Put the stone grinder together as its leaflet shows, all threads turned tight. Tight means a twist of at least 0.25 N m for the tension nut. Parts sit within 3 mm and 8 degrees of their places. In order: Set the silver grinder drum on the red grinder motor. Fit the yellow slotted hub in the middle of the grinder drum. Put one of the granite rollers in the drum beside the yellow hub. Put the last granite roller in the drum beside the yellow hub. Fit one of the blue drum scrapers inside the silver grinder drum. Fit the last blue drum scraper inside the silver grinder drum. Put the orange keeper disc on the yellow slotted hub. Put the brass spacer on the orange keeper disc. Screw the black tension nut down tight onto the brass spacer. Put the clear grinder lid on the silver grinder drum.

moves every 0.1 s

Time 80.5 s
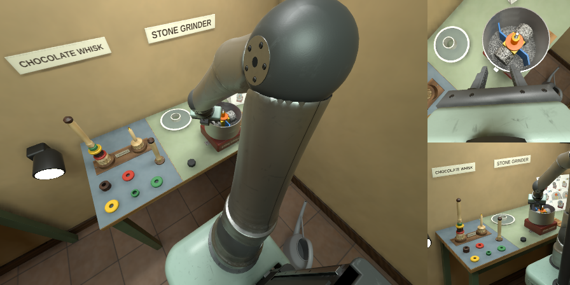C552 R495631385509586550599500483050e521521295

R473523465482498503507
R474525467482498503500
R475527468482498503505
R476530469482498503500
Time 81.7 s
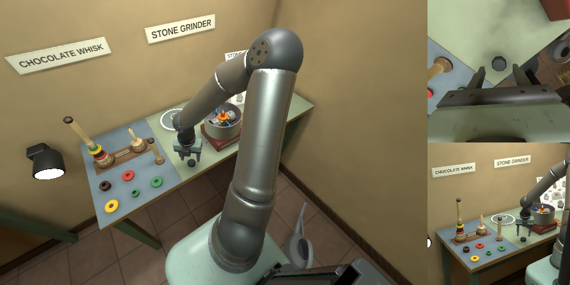C552 R474665359500600500599500490062e529539332

hold
hold
hold
R501507500
R501514500
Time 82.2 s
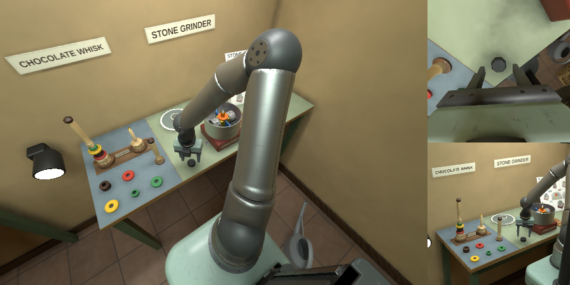C552 R475667359500600500599500489062e529539333

R500517500e496510513
R500516500e496510512
R500513500e496507509
R500508499
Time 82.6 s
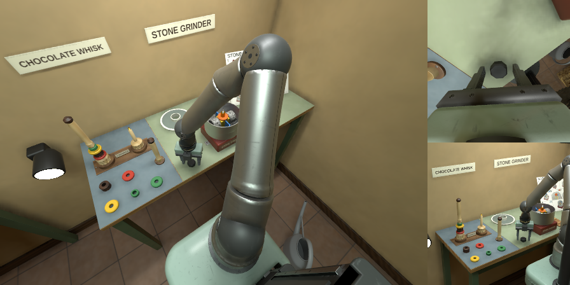C552 R474673359500600500599500490062e527543338

hold
R500501500
R500500500500500499460
R500500500500500500460
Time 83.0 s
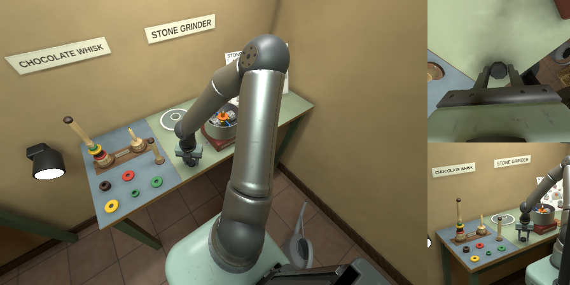C552 R474673358500600500599500490039e526543339

R500500500500500500460
R500500500500500500490
R500500500500500500490
R500500500500500500490
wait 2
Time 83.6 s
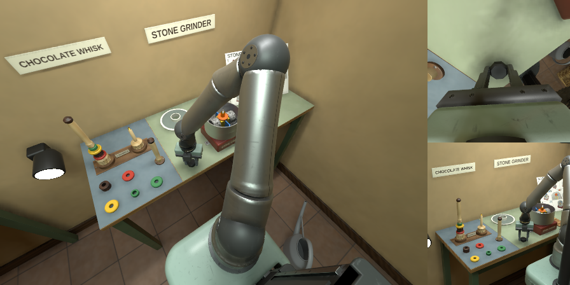C552 R474673359500600500599500490039e526543339

hold
hold
R500485501
R502469502
R506457506500499500500
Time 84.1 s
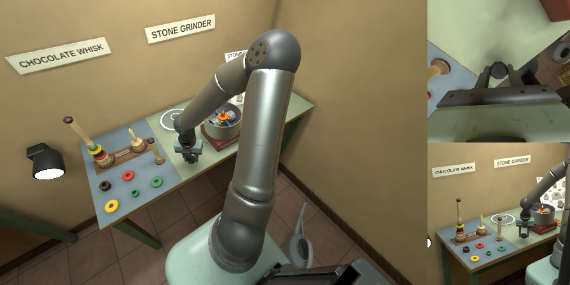C552 R475667359500600500599500490039e529540334

R509452512499497500500
R514453518499497500500
R519456524500497500500
R523461529500496500500
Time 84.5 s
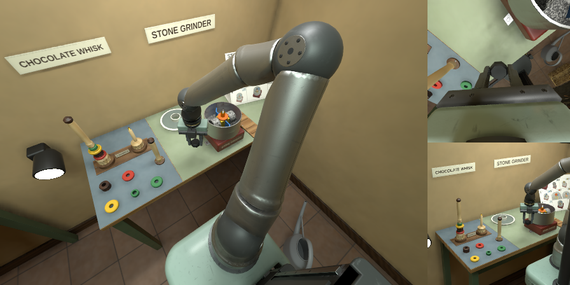C552 R482644368500600500600500495039e537533321

R526465532499496500500e522503492
R528470536499496500500
R530474537500496500500
R531477539500496500500
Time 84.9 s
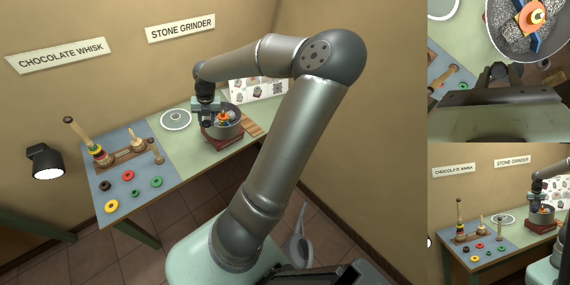C552 R495630384500600499600500501039e546535320

R532481539500497500500
R533485540500497500500
R531490539
R524499531501498499500
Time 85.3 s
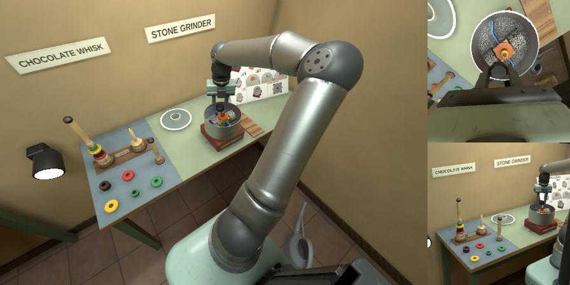C552 R508625401500600499600500505039e552541325

R515506520
R508506509
hold
R500500500500500500500
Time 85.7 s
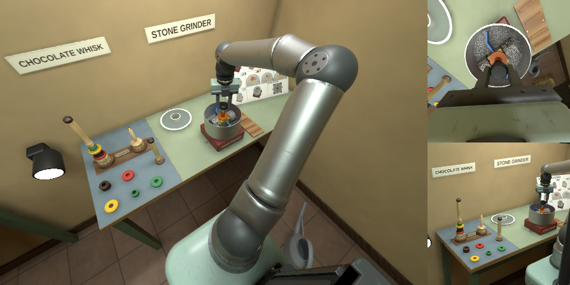C552 R512627404501600500600500506039e554544328

hold
hold
R499502499
R499505499
R500506500
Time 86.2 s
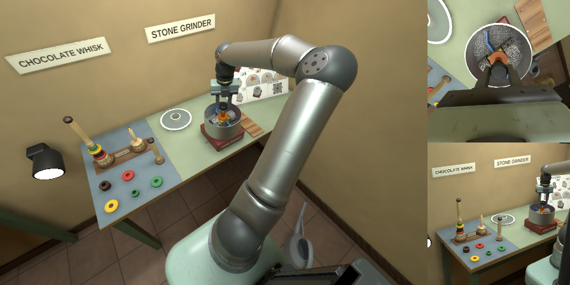C552 R511627404500600499600500506039e554544329

R500505500
R499505500
R499506500
R500505499
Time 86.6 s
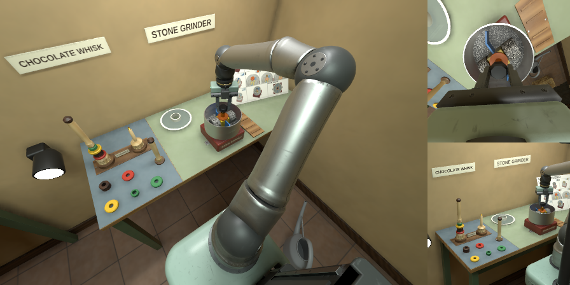C552 R511630404501600499600499506039e554545330

hold
hold
R500501499500523500500
R500501499500546500500e487490497
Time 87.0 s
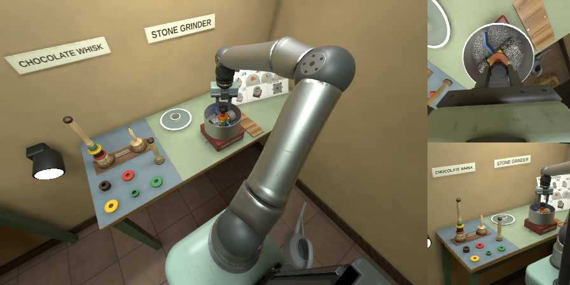C552 R511630404500600500600500492039e552544329

R500501499500553500500
R500501499500554500500
R499501499500554499500
R499501499500554499500
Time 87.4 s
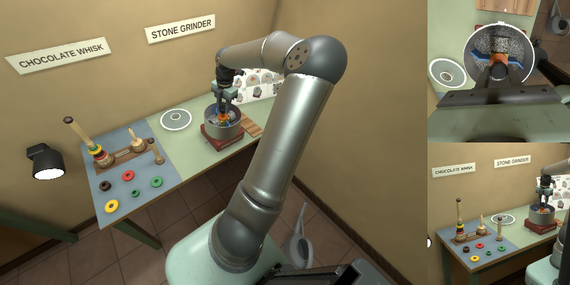C552 R511631404500600500563500422039e545539327

R500501499500554500500
R500501499500554500500e486495498
R500501499500554499500
R499501499500555499500
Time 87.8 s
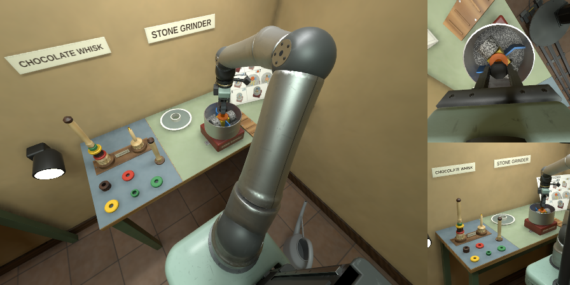C552 R511631404500600500485500401039e538536326

R499501499500554500500
R499501499500554500500
R500501499500554500500
R500501500500554500500e489497500
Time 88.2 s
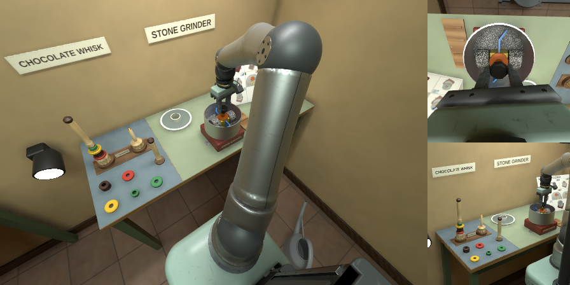C552 R511631404500600500417500444039e531534325

R500501500500554499500
R500501500500554499500
R500501499500554499500
R500501500500554499500
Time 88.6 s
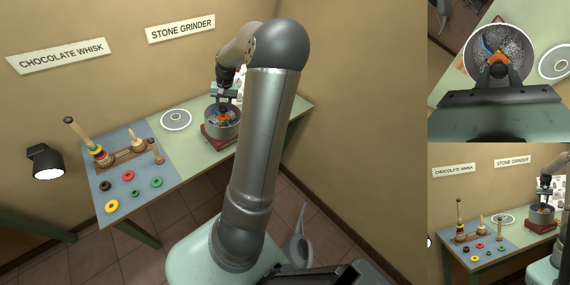C552 R511631404500600500403500523039e525533324

R500501499500554499500
R500501500500554499500e491500500
R500501499499554499500
R500501499499553499500
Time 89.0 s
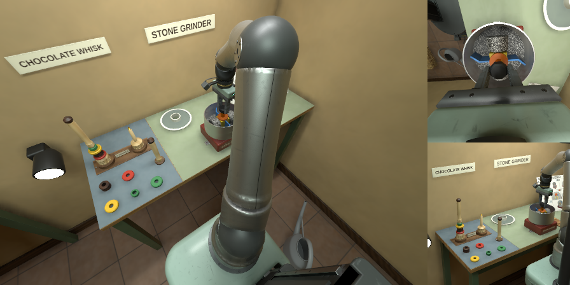C552 R511631404500600500451500587039e521532324

R500501499499553499500
R500501499499554499500
R500501499499554500500
R500501499499554500500
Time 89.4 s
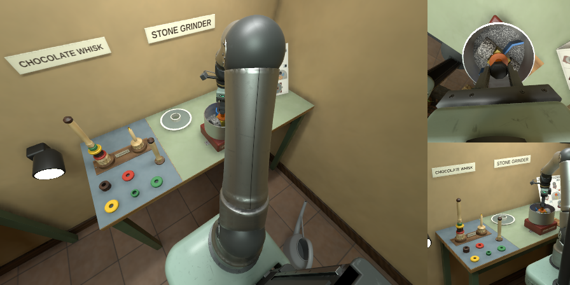C552 R511631404500600500531500595039e516532323

R500501499499554499500e492501501
R500501499499553499500
R500501499500553500500
R500501499500550500500
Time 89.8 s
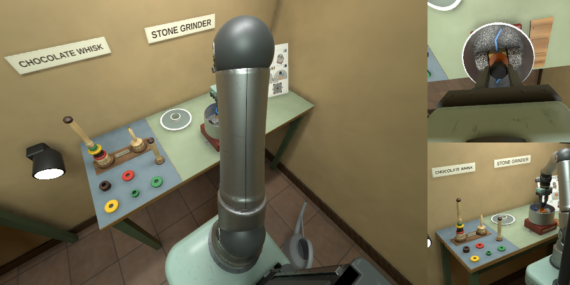C552 R511631404500600500591500542039e511532323

R500501499500531500500
hold
R500501499499501500500
hold
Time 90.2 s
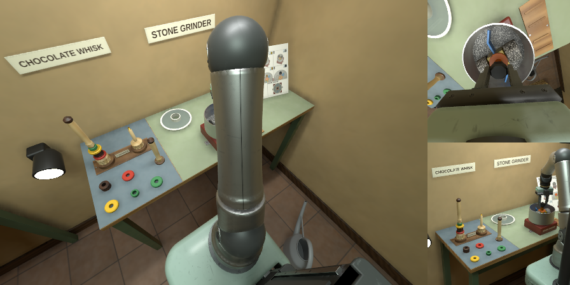C552 R511631404500600500599500516039e510532323

hold
R500501499500500500511
hold
hold
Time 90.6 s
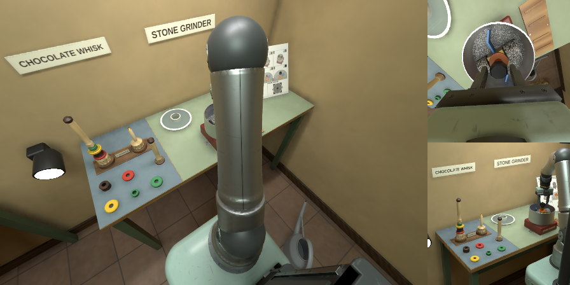C552 R511631404500600500599500515050e510532323

hold
R500500501500496500500
R500500500500478500500
R500500500499458500500
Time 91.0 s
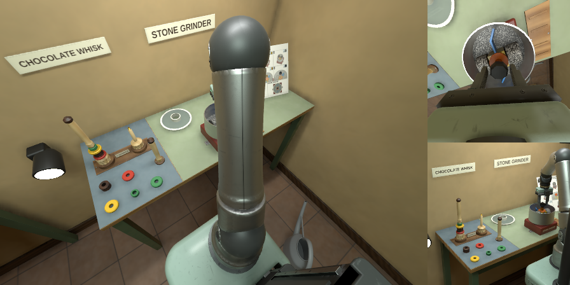C552 R511631404500600500595500530050e510532323

R500500500500450500500
R500500500500449500500e513499500
R500499500500449500500
R501500501500449501500
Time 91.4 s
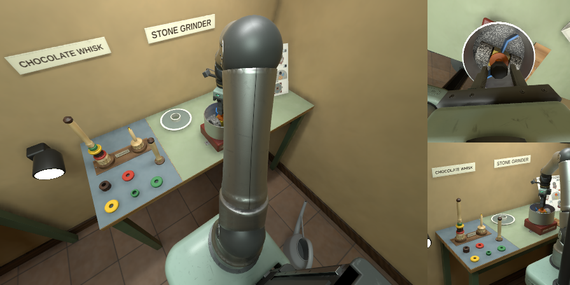C552 R511631404500600500538500592050e515532324

R500501500499449501500
R500500499499449500500
R499500500500449500500
R500500500500449501500
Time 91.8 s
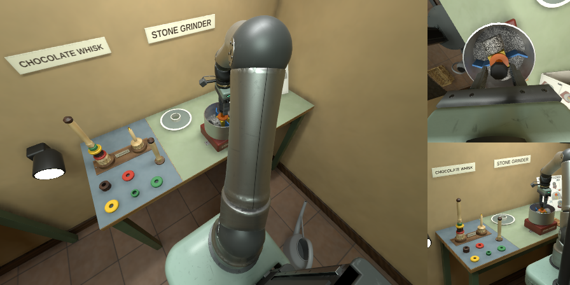C552 R511631404501600500462501592050e519532324

R501500500500450501500e513501501
R500500500500449500500
R500500500500449500500
R499500500499449500500
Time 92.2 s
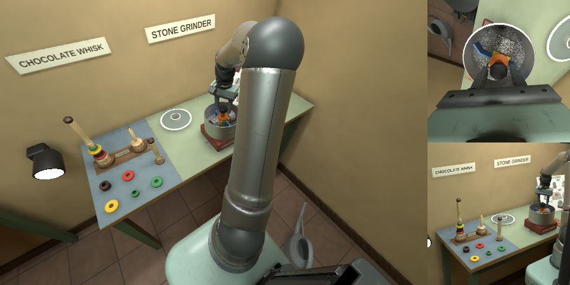C552 R511631404500600500408501538050e524533324

R500500500500449500500
R500500500500449501500e514503502
R501500500499449501500
R501500501500449500500
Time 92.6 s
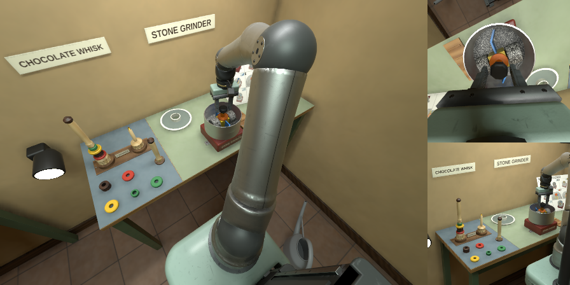C552 R511631404500600499408500462050e529534325

R499500500500449500500
R500500499500449500500
R501501500500449501500e516505502
R500500500500449501500
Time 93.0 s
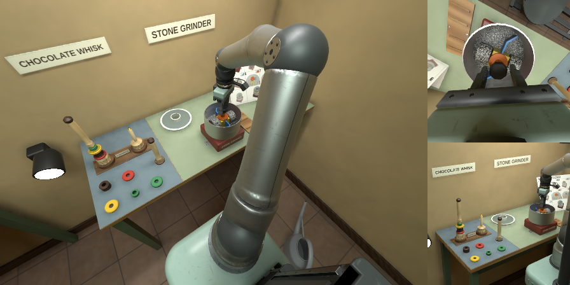C552 R511631404500600500462499407050e535535326

R500500501500449500500
R499500500500449500500
R500500500500449500500e517507504
R501500500500449500500
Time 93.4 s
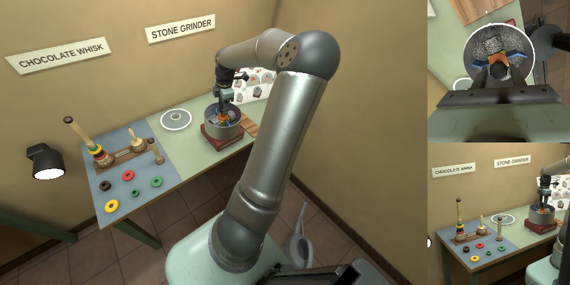C552 R511631404500600500539500408050e542538327

R500500500500450500500
R499500500500453501500
R500500500500471501500
R501501500500490500500
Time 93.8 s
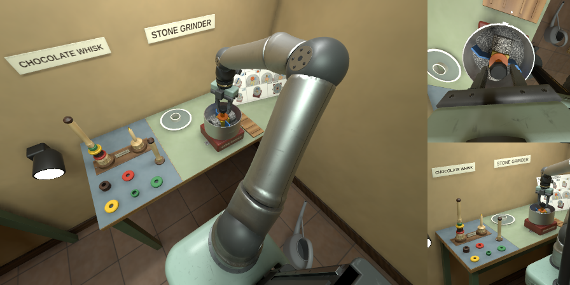C552 R511631404500600500581500442050e547541328

hold
hold
R500500500500501500460
R500500500500501500460
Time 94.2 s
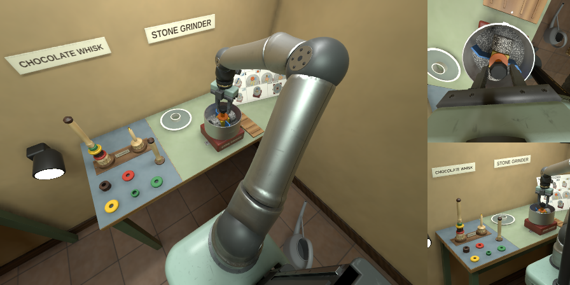C552 R511631404500600500581500442039e548541328

R500500500500500500460
R500500500500500500490
R500500500500504500490
R500500500500522500490
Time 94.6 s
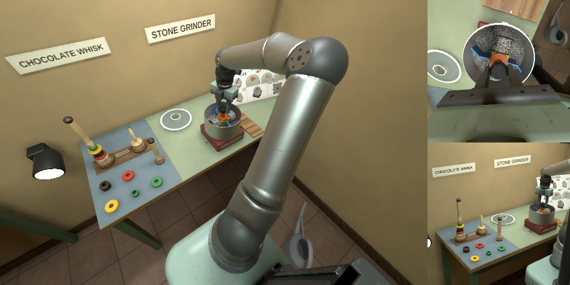C552 R511631404500600500577500436039e547541328

R500500500500541500500e489494498
R500500500500549499500
R500500500500551499500
R500500500500551500500
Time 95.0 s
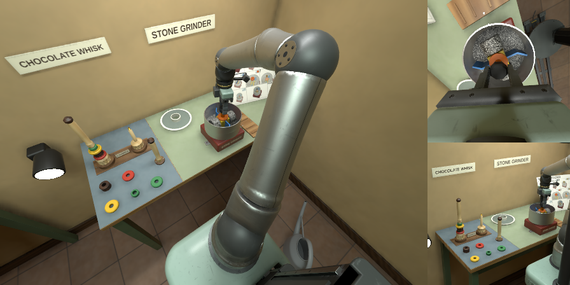C552 R511631404500600500513500401039e541538327

R500500500500551500500
R500500500500551499500
R500500500500551499500e488497498
R500500500500551500500
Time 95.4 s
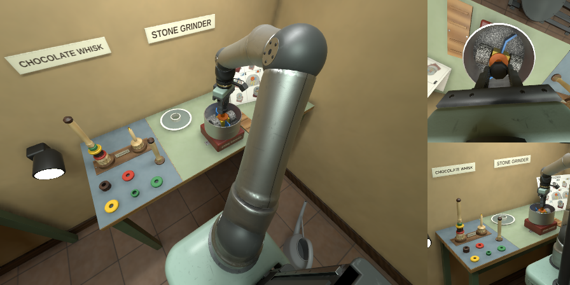C552 R511631404500600500439500420039e534535326

R500500500500551500500
R500500500500551499500
R500500500500551499500
R500500500500551499500
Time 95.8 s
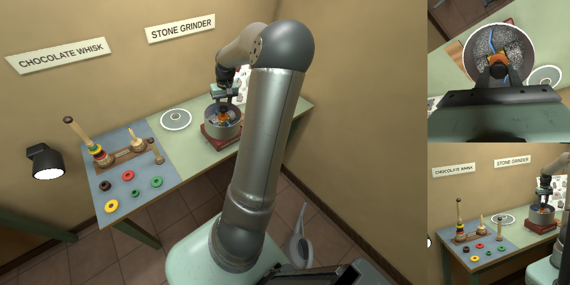C552 R511631404500600499403500477039e528534325

R500500500500552499500
R500500500500551499500e491498499
R500500500500551499500
R500500500500551499500
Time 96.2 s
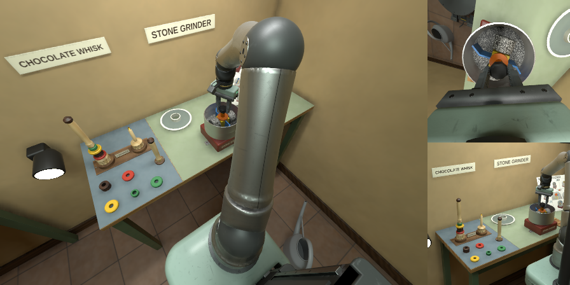C552 R511631404499600500421500561039e524533324

R500500500500551499500
R500500500499551499500
R500500500499551499500
R500500500499551499500
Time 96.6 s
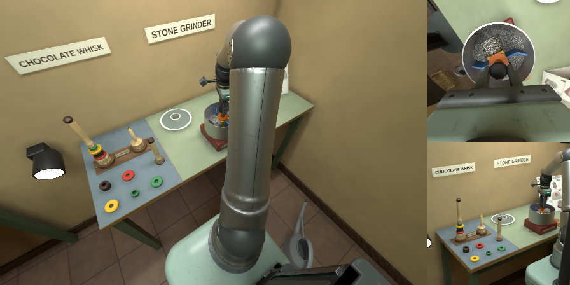C552 R511631404500600500487500599039e519532324

R500500500499551499500e492500500
R500500500499551499500
R500500500499552500500
R500500500500551500500
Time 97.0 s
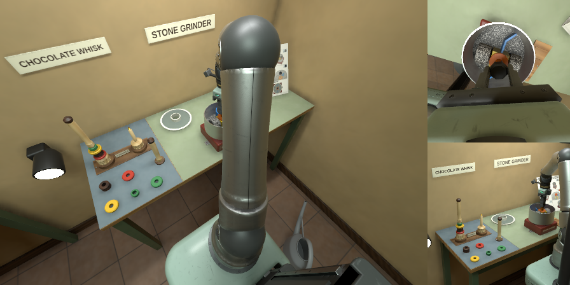C552 R511631404500600500561500579039e514532324

R500500500500551500500
R500500500500551500500
R500500500500548500500e493501500
R500500500500529500500
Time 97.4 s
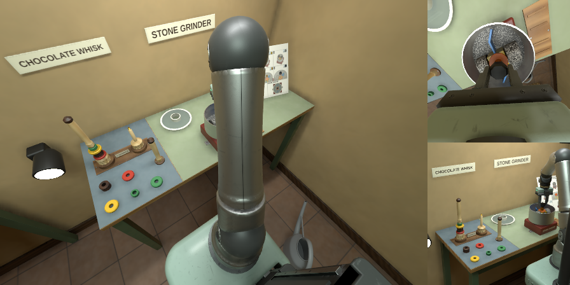C552 R511631404500600500598500520039e510532324

R500500500500510500500
hold
hold
R500500500500500500511
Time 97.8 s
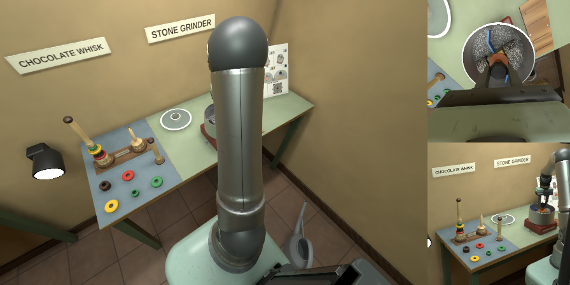C552 R511631404500600500599500516043e510532324

hold
R500500500500496500500
R500500500500478500500
R500500500500459500500
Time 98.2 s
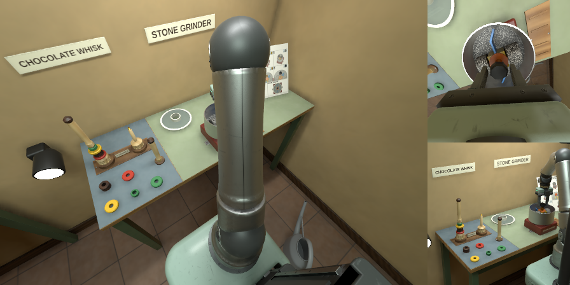C552 R511631404500600500592500538050e511532324

R500500500500450500500
R500500500499449500500
R500500500499449500500e513500501
R500500500500449501500
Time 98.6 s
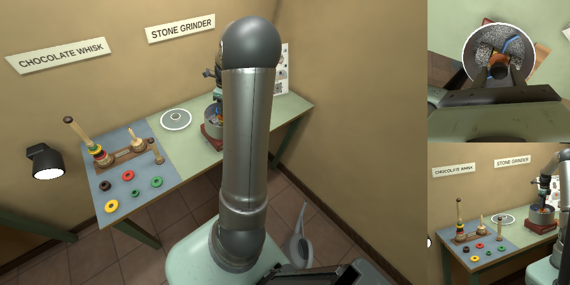C552 R511631404501600499538500592050e515532324

R501500500500449501500
R500500500500449500500
R500500500500450500500
R500500499499449501500
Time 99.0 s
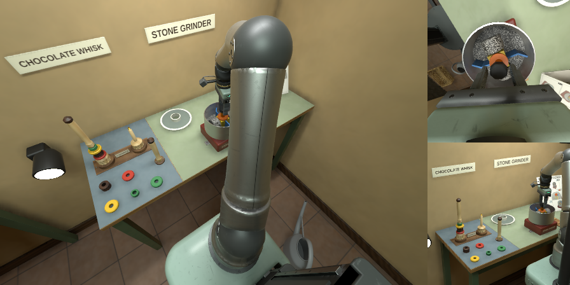C552 R511631404500600500462501593050e519532324

R500500500499449501500
R500500501500449500500
R500500500500449500500e513501501
R500500499500449501500
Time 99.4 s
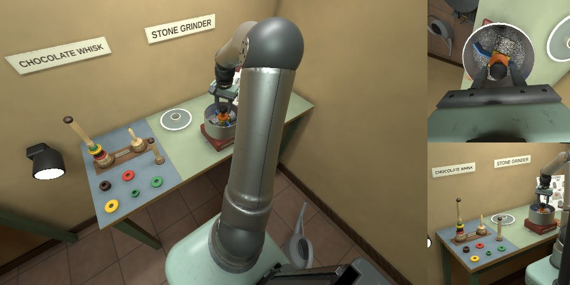C552 R511631404500600499408501538050e524533325

R501500500500450501500
R499500500500449500500
R500500500500449500500
R501500500500449500500e514504502
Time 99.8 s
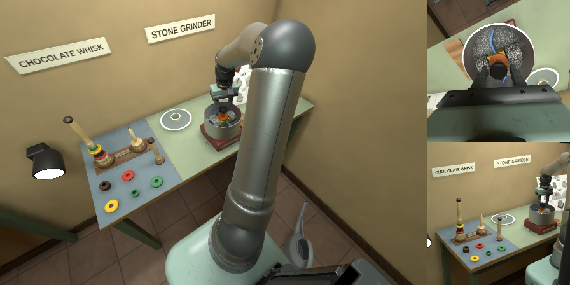C552 R512631404500600500408500462050e529534325

R500500500500449500500
R500500500499449500500
R500500500499449500500
R500500501500449501500
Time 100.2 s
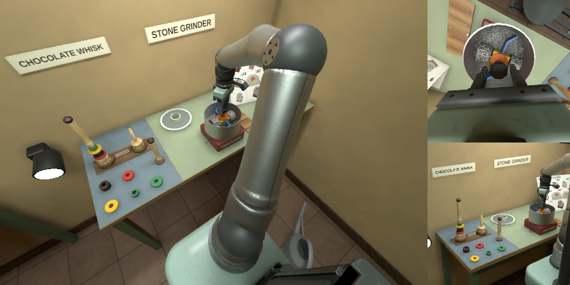C552 R511631404501600499462500408050e535535326

R500500500500449501500e517505502
R500501499500453500500
R500501500500471500500
hold
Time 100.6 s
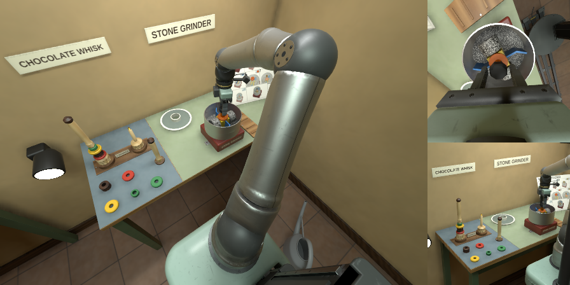C552 R511632404500600499516499401050e540537327

hold
hold
R500499500500500500460
R500500500500500500460
R500500500500500500460
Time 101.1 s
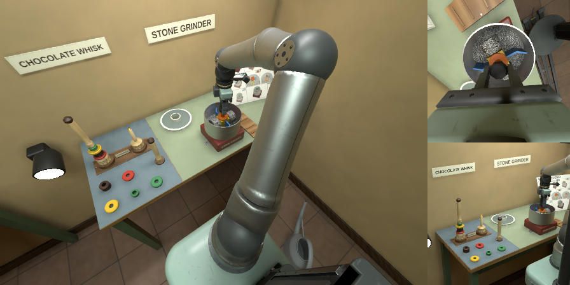C552 R511631404500600499516499401039e540537327

R500500500500500500490
R500500500500512500490
R500500500500533500490
R500500500500547500500
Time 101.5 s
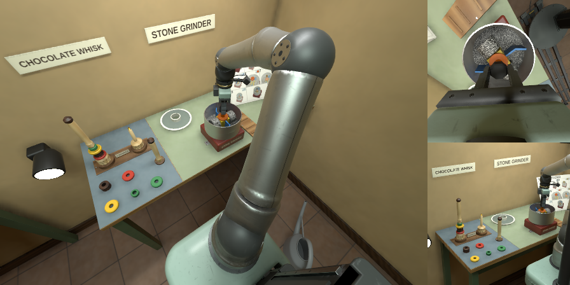C552 R511631404500600499492499400039e538536326

R500500500500550499500
R500500500500551499500e488496498
R500500500500551499500
R500500500500551499500
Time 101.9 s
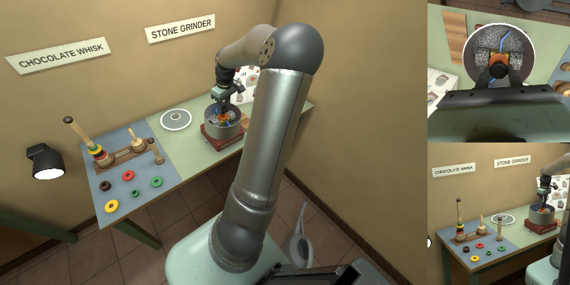C552 R511631404500600499425499434039e532535326

R500500499501551499500
R500500499501551499500
R500500499500551499500
R500500499500551499500e490499500
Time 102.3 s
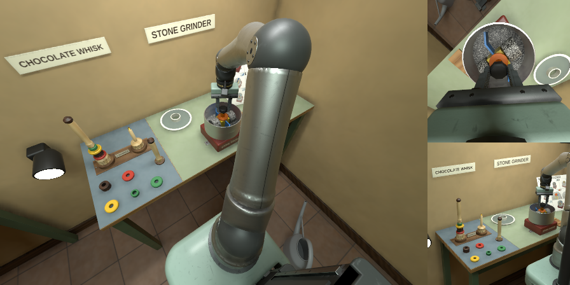C552 R511631404499600500400499507039e526533325

R500500499499551499500
R500500499499551499500
R500500499499551499500
R500500499499551499500
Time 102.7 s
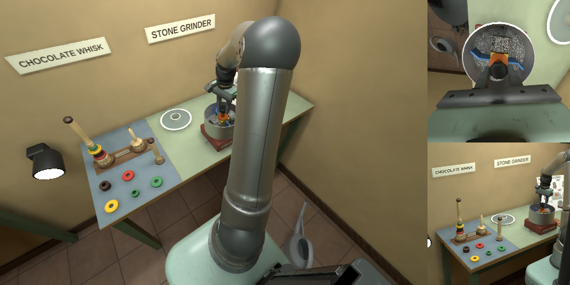C552 R511631404499600500435499576039e522532324

R500500499499551499500
R500500499499551499500
R500500499499551499500e492501501
R500500500499551499500
